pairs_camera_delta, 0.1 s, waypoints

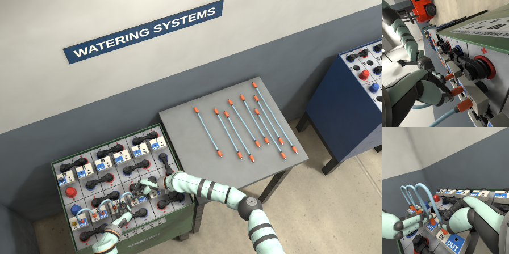R -226 283 1490, -64 76 12, -70 -64 31, 0, tips 12 34 104, 13 49 107, 6 38 54. L -279 310 1476, -36 -56 74, -91 38 -15, 0, tips 13 -34 105, 13 -50 107, 6 -38 53. Base. Camera 2394, 2 -44 -90

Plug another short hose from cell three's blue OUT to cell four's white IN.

R: position x=+2 y=-3 z=-3 rotation rx=+0.0 ry=+0.2 rz=-0.1 thumb thumb_x=+1 thumb_y=+1 thumb_z=-2 index index_x=+1 index_y=-7 index_z=-4 middle middle_x=+0 middle_y=-1 middle_z=+4 | L: position x=+3 y=-1 z=-6 rotation rx=+0.1 ry=-0.3 rz=+0.8 thumb thumb_x=+1 thumb_y=-1 thumb_z=-2 index index_x=+1 index_y=+7 index_z=-3 middle middle_x=+0 middle_y=+1 middle_z=+5 | base forward=+0 left=+1 turn_left=+0.0
